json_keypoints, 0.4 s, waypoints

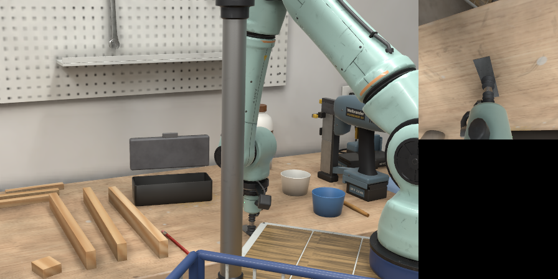R 506 294 0, 0 0 -100, -71 71 0, 40. Camera -621 -22 499, 91 34 -24, 35 -94 1
{"arm": {"points": [506.1, 293.7, 119.8, 527.1, 272.5, -0.3, 484.5, 314.8, -0.2]}}

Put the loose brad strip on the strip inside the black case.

{"arm": {"points": [506.6, 294.1, 118.0, 513.5, 287.1, -2.0, 499.3, 301.2, -2.0]}}
